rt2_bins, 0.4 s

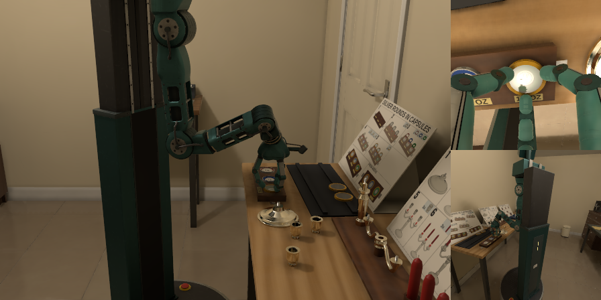R 325 171 44, 0 0 -100, -1 -100 0, 40, tips 0 -26 153, 25 15 153, -26 15 152. Base. Camera 968 -994 602, -55 77 -32, 81 58 0

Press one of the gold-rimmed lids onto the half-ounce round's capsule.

0 128 128 128 128 128 128 158 128 113 130 143 137 132 114 136 132 128 128 128
